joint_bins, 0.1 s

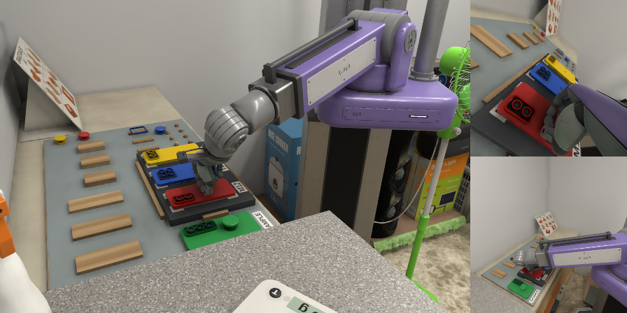R joints 42 77 32 -34 -91 113, 329 -402 42, 0 0 -100, -88 -48 0, 0, tips 17 40 105, 20 53 103, 7 36 87, -9 31 79, -18 32 70. Torso joints 696. Base. Camera 1094 -257 526, -89 -8 -45, -9 100 0

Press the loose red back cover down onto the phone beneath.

128 127 129 128 129 129 0 128 129 128 128 128 128 128 128 128 128 128 128 128 128 128 128 128 128 128
